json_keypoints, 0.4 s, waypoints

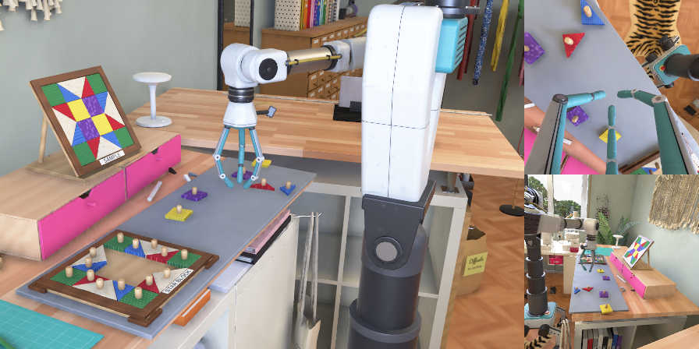R 441 -317 76, 0 0 -100, -35 94 1, 27, tips 0 -20 200, 17 10 199, -17 10 200. Base. Camera -98 801 572, 37 -86 -36, -91 -41 4
{"arm": {"points": [441.0, -317.5, 196.2, 448.8, -338.9, 76.1, 432.5, -295.0, 76.3], "thumb": [0.0, -20.3, 199.7], "index": [17.0, 9.8, 199.5], "middle": [-16.7, 10.0, 199.7]}, "base": [0.0, 0.0, 0.000]}

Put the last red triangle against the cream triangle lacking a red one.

{"arm": {"points": [434.2, -461.2, 186.7, 441.3, -483.0, 66.6, 427.1, -438.4, 66.8], "index": [17.1, 9.8, 199.4], "middle": [-16.6, 10.0, 199.8]}, "base": [-0.2, -0.2, 0.000]}
